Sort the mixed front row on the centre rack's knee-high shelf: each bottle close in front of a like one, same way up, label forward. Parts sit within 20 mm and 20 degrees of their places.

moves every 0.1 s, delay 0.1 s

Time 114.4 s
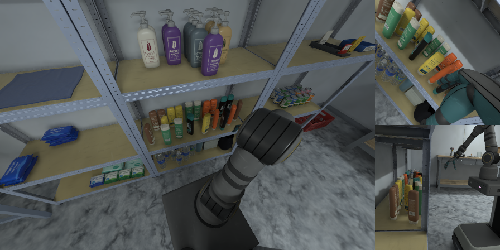C549 R572640352500600500462500593081t513490603i518589604m503590605e538547286

hold
R499494496500497500500
R497484489500494500500
R494470478500488500500
R492456468500482500500
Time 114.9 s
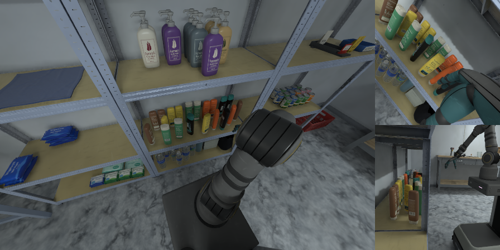C549 R572637350500600500459500591081t513490603i518589604m503590605e537547285

R490446461500478501500
R488440456500476501500
R488439455499475500500
R488439455499476500500
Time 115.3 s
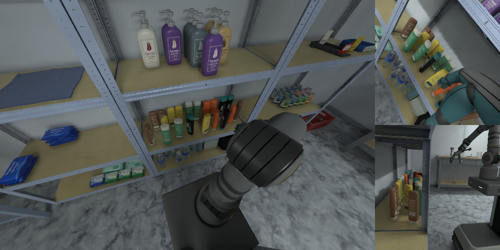C549 R569621339500600501440499580081t513490603i518589604m503590605e531545276

R489446460499479500500
R491455467499482500500
R493469477499487500500
R496482487
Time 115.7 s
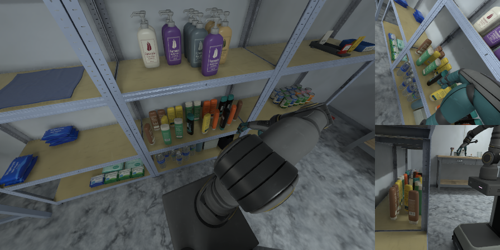C549 R566605327501600501424500565081t513490603i518589604m503590605e524545269

hold
hold
hold
hold
hold
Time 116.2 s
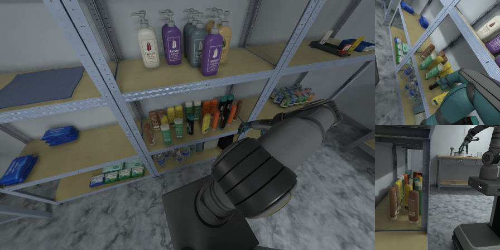C549 R565602324500600500421500561081t513490603i518589604m503590605e523545267

hold
hold
R500500502
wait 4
R500501501
R500505501e500505502
R500511501e500511502
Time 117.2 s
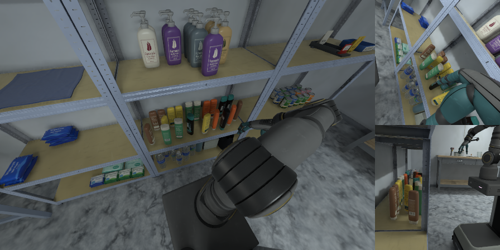C549 R565602324500600500421500561081t513490603i518589604m503590605e523545267

R500518501e500519501
R500524501e500524501
R500531501e501527501
R500534501e501528501
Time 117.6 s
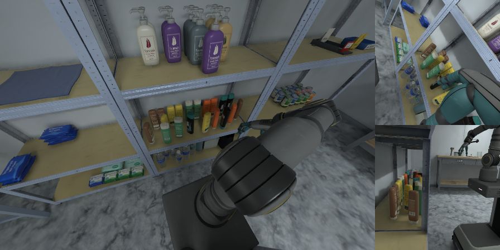C548 R564607326500600500421500562081t513490603i518589604m503590605e523549269

R500533500e501529500
R500530500e500529500
R500529500e500529500
R500529501e500529500
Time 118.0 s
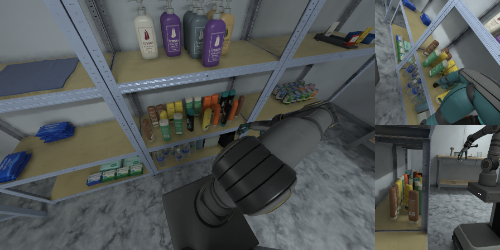C549 R563610324500600500421500562081t513490603i518589604m503590605e521551268

R500528501e500529500
R499529501e500529500
R499528501e500529500
R500529501e500529500
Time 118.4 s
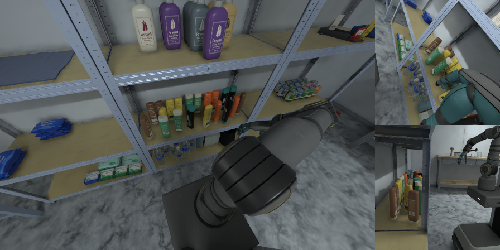C549 R564607324500600500421500562081t513490603i518589604m503590605e522548267

R500529501e501529500
R500528500e501529500
R500528500e500529500
R500528500e500529500
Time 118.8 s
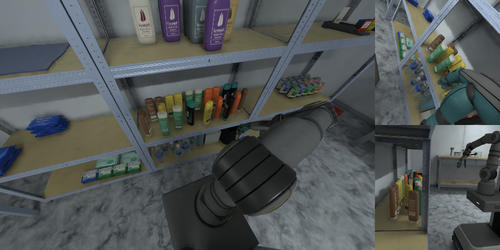C549 R565610323500600500421500562081t513490603i518589604m503590605e524550267

R500529501e500529501
R500529501e500529501
R500529501e500529501
R500528501e500529500
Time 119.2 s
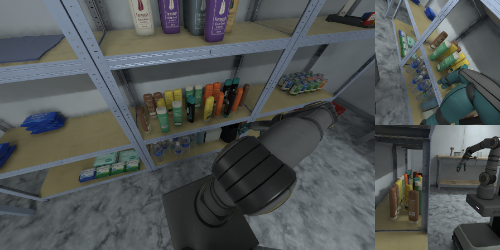C549 R563608325500600500421500561081t513490603i518589604m503590605e521548269

R500527501e500529500
R500524501e500529499
R500519501e500526499
R500513500e500519499
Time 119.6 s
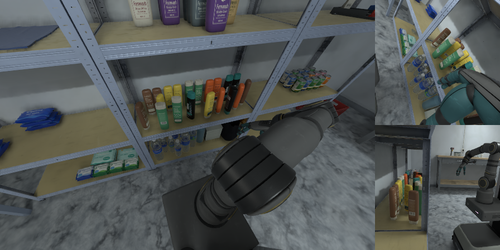C549 R565607324500600500421500561081t513490603i518589604m503590605e524548268

hold
hold
R500501501
hold
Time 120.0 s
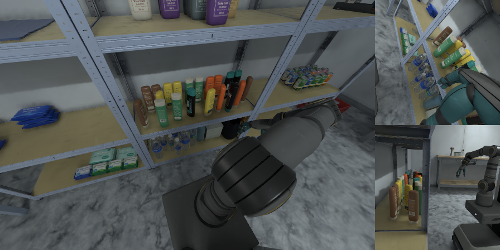C548 R565598325500600500421500562081t513490603i518589604m503590605e523541268

hold
B503498499
B510493497
B521484494
B532476491
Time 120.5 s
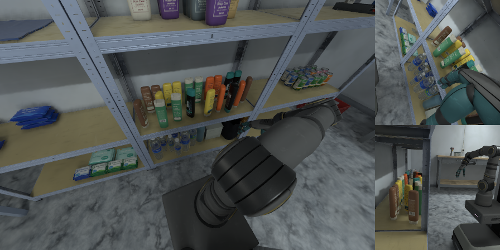C548 R566598326500600501421500562081t513490603i518589604m503590605e524541270

B541469488
B547464485
B550461484
B551461484
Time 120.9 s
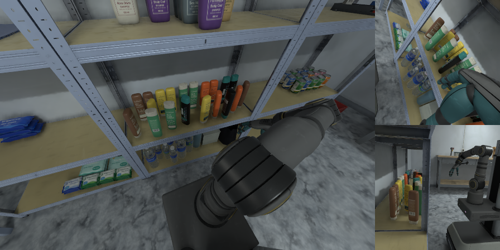C548 R563606323500600500422500563081t513490603i518589604m503590605e520548267

R500500500 B550462485
B546465486
B539470488
B530478491
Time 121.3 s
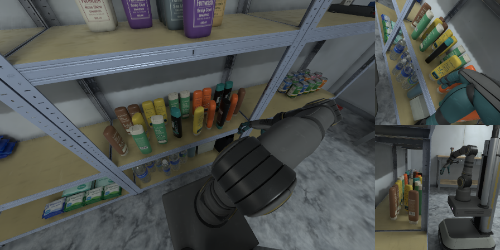C548 R564602325500600500422500563081t513490603i518589604m503590605e521545269

B519486494
hold
hold
hold
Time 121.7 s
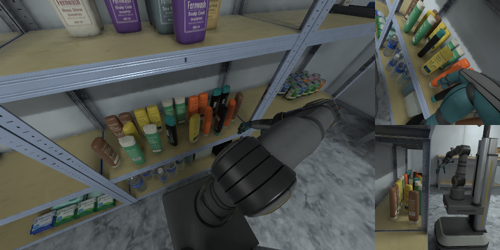C549 R566604323500600500421500562081t513490603i518589604m503590605e524546266

hold
R500500502499501500500
R501501511497506501500t500506501i500494501m500494500
R502503522493512501500t500510501i500490501m500489500
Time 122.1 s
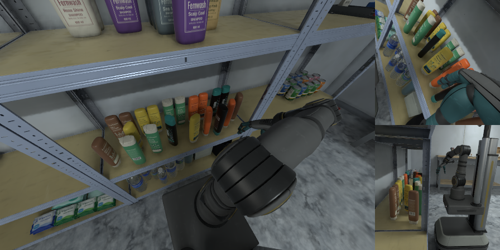C549 R563607320500600500422500563081t513490603i518589604m503590605e520550264

R502504537489521501500t500512503i500492502m500494500
R502506548485528501500t500502500i500499500m500499500
R500505556484534500500t500502500i500498500m500497500
R498506559484538500500t500514500i500490500m500494500
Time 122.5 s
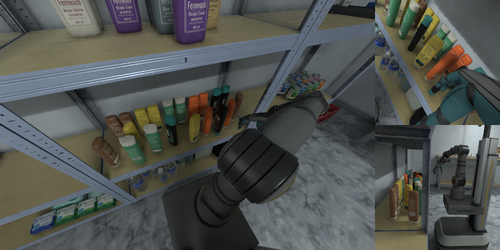C549 R564608330498599488438508578070t513499605i518581606m503583605e523549268

R495505558485541499500t500498499i500500499m500498500
R493505556487544499500t500503500i500498500m500498500
R490505552491547499500t500494499i500504499m500501500
R487506547494549498500i500501500
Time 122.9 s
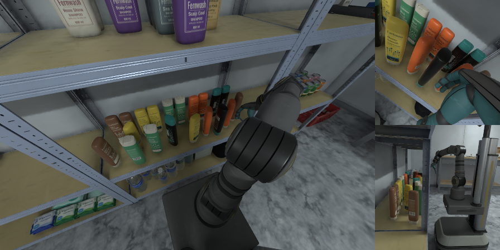C549 R562610347490596474475523594063t513502605i518577606m503579605e527550274

R484505540498550498500
R482504533501550497500
R481502527505549497500
R480500522508547497500
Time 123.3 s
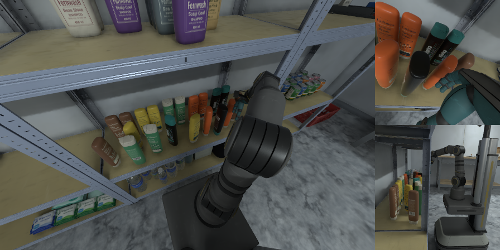C549 R558611359479595479526527593066t513500605i518578605m503579605e527550276

R480497518510544496500
R480494515512542496500
R480491513514540496500
R479489511517538496500
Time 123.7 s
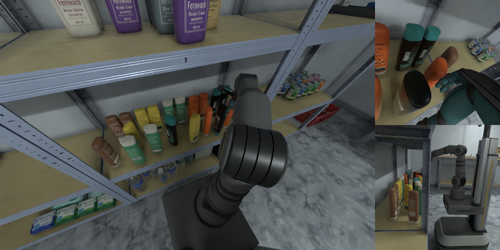C549 R552611365477597498567517572066t513500605i518578606m503579605e523549272

R478487510518536495500
R477485509520535495500
R474486507520534495500e483502492
R471487505521533496500
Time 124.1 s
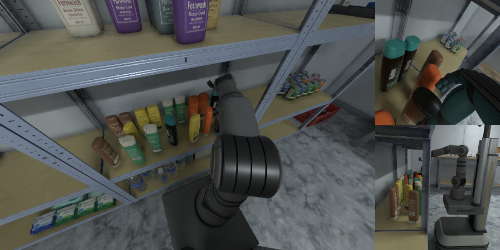C549 R545607369487596524590501543066t513500605i518578606m503579605e518550268

R467490503522533497500
R462494501523532498500
R462499499521528499500
R465502497518522500500
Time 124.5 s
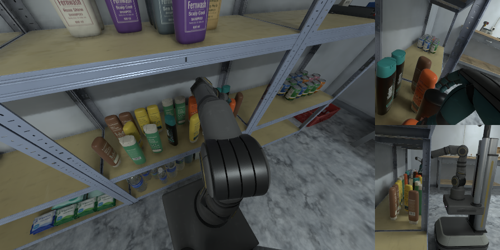C549 R535604371503588547599492509066t513500605i518578606m503579605e514550267

R476503498512514501500
R486502499
R494501500
hold
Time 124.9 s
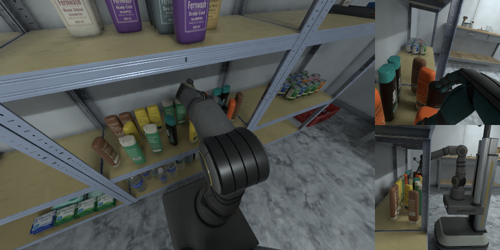C549 R528604370511582557599492493066t513500605i518578606m503579605e515550270

hold
hold
R501509499500497500500t500502500i500498500m500497500
R501518498500494500500t500508500i500492500m500492500
R501528498500493499500t500512500i500489500m500488500
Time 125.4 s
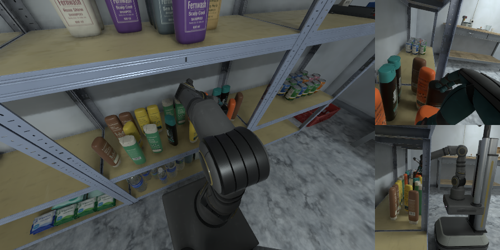C549 R528605370511582557599492493066t513500605i518578606m503578605e515550270

R500532498t500511500i500489500m500488500
R500530499t500511500i500489500m500488500
R500525500t500510500i500488500m500488500
R500516500t500510500i500487500m500488500
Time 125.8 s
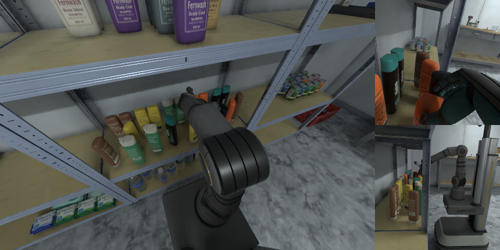C549 R528613370508581558600491499041t513512605i518566606m504565605e515550270

Rt500500499i500494500m500495500
Rt500505499i500496499m500498499
Rt500519495i499490496m500495497
Rt501531490i499483493m500492496
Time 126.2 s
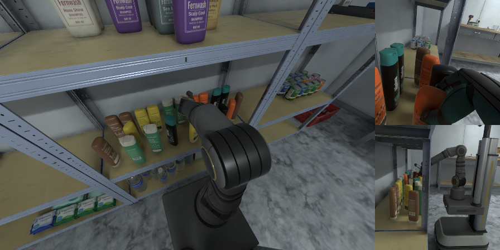C549 R528617370508581558600491499032t514514605i518558606m504558606e516550272

R500500501t501533489i499480493m500490496
R501495501i499479493m500489496
R501490501
R501489501
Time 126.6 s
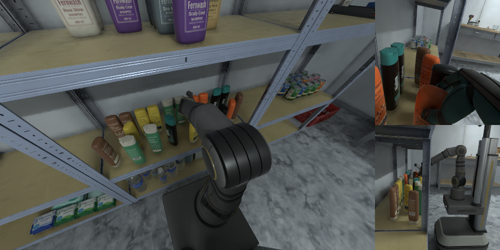C549 R528617370508581558600491499029t514517604i517558605m503558605e516550272

hold
hold
R500498500
hold
